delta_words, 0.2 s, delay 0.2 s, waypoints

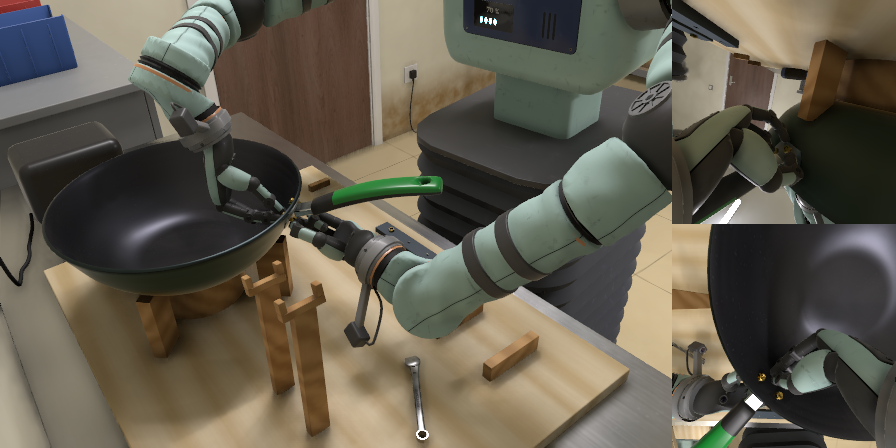R -102 392 620, 86 46 -20, -46 88 7, 0, tips 11 38 103, 18 44 105, 4 44 105. L -85 400 618, -89 -42 19, -7 -29 -96, 6, tips 16 -25 90, 20 -52 92, 6 -36 57. Base. Camera 1397, -4 56 83, 100 7 0

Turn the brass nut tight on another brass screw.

R right 2 down 2 near 1 tipaway 0t502504499i499497499m500499500 L down 2 tipaway 22 cw 12 tipright 10 close 1t499499500i496500500m500500505 B500500500
